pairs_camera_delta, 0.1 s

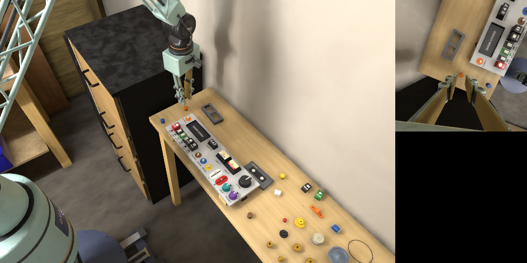R -53 -148 1239, 2 63 78, -64 60 -47, 29. Base. Camera 947, -2 -63 -78

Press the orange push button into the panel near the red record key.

position x=+1 y=+18 z=+22 | base forward=+0 left=+0 turn_left=+0.0
